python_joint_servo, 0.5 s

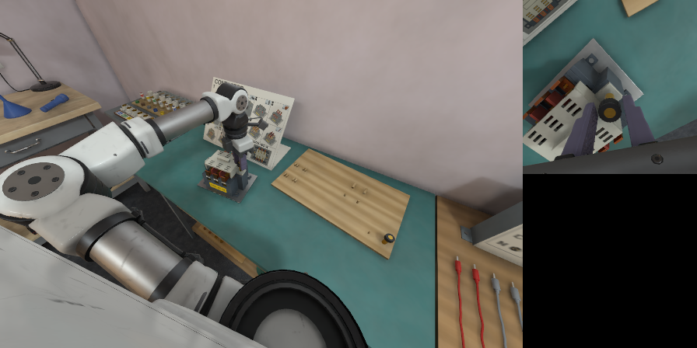R joints -88 107 85 108 72 89 15, 634 245 134, 0 0 -100, -58 -82 0, 32. Torso joints 610. Base. Head 20 47. Camera 245 27 551, 64 23 -73, 34 -94 0
arm.servo_j([-1.538, 1.876, 1.482, 1.887, 1.251, 1.560, 0.254])
arm.gripper.move(0.032)
torso.move(0.610)
base.move(0.000, 0.000, 0.000)
head.move(0.345, 0.820)

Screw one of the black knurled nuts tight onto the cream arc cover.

arm.servo_j([-1.542, 1.899, 1.503, 1.888, 1.234, 1.531, -0.919])
torso.move(0.612)
